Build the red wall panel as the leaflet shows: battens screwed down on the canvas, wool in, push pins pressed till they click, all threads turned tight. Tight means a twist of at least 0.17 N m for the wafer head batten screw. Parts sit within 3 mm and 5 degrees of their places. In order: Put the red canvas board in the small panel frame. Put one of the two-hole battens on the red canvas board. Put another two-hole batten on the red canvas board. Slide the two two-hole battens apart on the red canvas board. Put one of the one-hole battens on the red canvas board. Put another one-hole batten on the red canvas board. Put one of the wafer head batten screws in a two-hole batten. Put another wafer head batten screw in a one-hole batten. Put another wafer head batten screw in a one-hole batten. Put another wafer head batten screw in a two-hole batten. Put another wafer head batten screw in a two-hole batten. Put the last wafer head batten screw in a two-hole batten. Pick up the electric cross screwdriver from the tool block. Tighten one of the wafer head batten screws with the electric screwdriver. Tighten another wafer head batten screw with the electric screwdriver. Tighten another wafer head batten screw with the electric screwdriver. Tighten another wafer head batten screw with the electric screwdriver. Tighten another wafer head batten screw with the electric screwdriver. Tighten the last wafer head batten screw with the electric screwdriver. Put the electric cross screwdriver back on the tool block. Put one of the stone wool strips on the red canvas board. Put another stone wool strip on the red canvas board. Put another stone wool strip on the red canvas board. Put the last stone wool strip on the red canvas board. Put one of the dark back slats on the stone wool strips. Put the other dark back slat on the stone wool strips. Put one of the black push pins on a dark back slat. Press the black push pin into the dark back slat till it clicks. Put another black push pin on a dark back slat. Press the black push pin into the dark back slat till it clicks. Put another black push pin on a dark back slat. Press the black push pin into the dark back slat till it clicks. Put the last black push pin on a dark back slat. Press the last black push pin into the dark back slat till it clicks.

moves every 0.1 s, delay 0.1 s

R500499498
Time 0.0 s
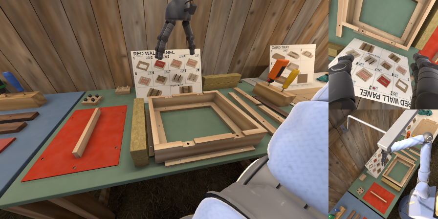C537 R516523386500600500412500452152t500408677i515590678m485590678e602439314

B496502495
R499498499 B485506482
B471512465
R501495494 B459518451
B451522441
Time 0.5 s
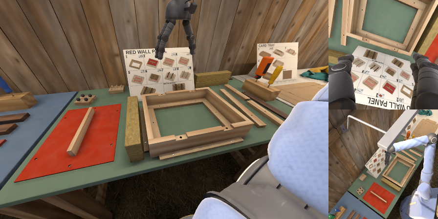C537 R516523385500600499412500452152t500408677i515590678m485590678e602438313

B447523436
B449522438
B456519446
B467514460
B481508477
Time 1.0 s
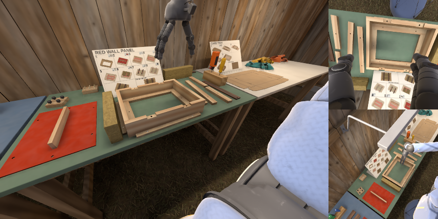C537 R515523387500600500412500452152t500408677i515590678m485590678e600439318

hold
hold
hold
hold
hold
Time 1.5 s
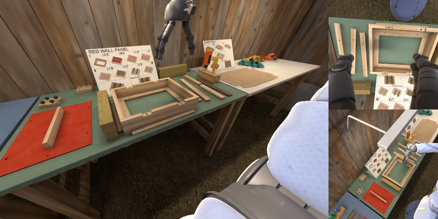C537 R515523386500600499412500452152t500408677i515590678m485590678e602439314

R500491498e500502503 B500500500
R500485499e499502504
R499480499e499501504
R499484498500500500500
R499492498500500500500
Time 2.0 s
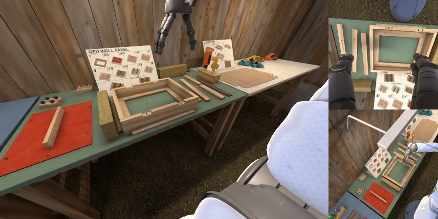C537 R516517386500600500412500452152t500408677i515590678m485590678e601439315

R500497498
hold
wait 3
R499498498
R499498497
R499498497
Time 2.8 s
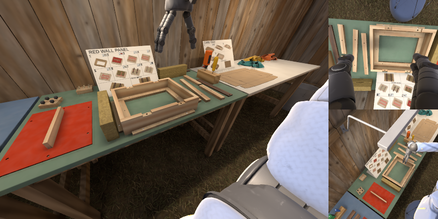C537 R516516386500600500412500452152t500408677i515590678m485590678e601439315

hold
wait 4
Re504501504
Re506499506
hold
Re505498505
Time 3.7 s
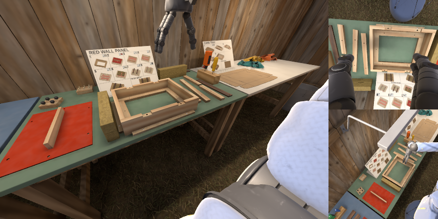C537 R515518386500600500412500452152t500408677i515590678m485590678e602440316

Re506497506
Re507496507
Re508497508
Re508496508
Re508495508
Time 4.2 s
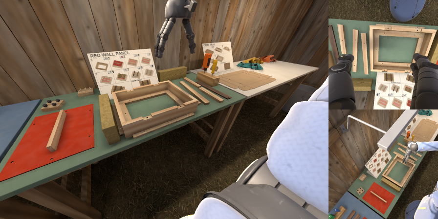C537 R515523386500600500412500452152t500408677i515590678m485590678e604441318

R499499499e508494508
Re508494509
Re508493509
Re508493510
Re509492510
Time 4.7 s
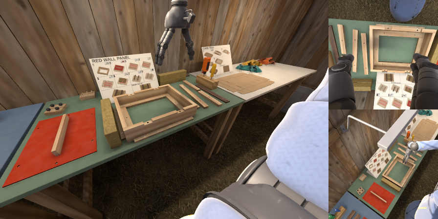C537 R515531386500600500412500452152t500408677i515590678m485590678e607445322

Re509492510
Re509492511
Re508491511
Re508490511
R500499498e508490511
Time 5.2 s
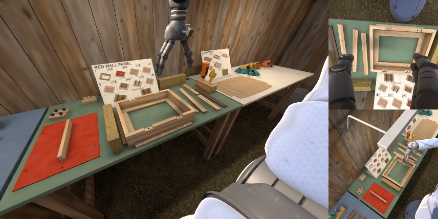C537 R515541386500600500412500452152t500408677i515590678m485590678e610449327

Re508491511
Re507491510
Re506490510
Re506490510
Re506490511
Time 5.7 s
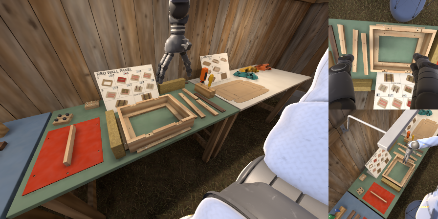C537 R515552386500600500412500452152t500408677i515590678m485590678e612454332

R499499499e506490511
Re505490511
Re505490510
Re505490510
Re505490510
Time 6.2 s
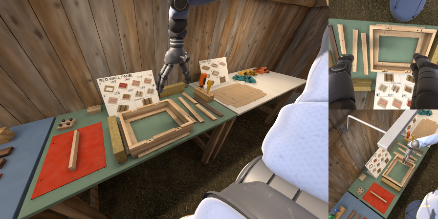C537 R515565386500600500412500452152t500408677i515590678m485590678e613460337

Re504490510
Re504490510
Re504490510
Re504490510
Re503490510
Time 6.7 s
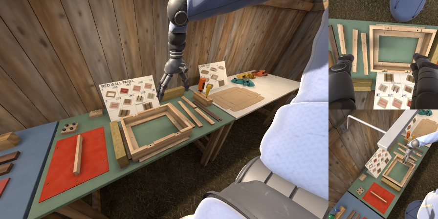C537 R515575386500600500412500452152t500408677i515590678m485590678e614463341

Re503490510
Re503490510
Re502490510
Re502490510
Re502490510
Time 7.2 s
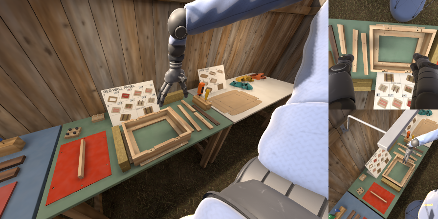C537 R515586385500600500412500452152t500408677i515590678m485590678e613468346

Re502490510
Re502490509
Re501491509
Re501491509
Re501491509
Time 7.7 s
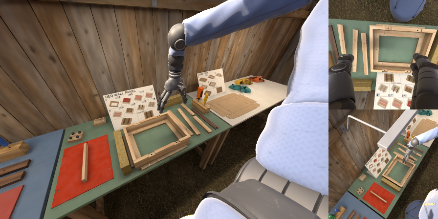C537 R515597385500600500412500452152t500408677i515590678m485590678e612472351

Re501491509
Re501492509
Re501492509
Re501493508
Re501494506
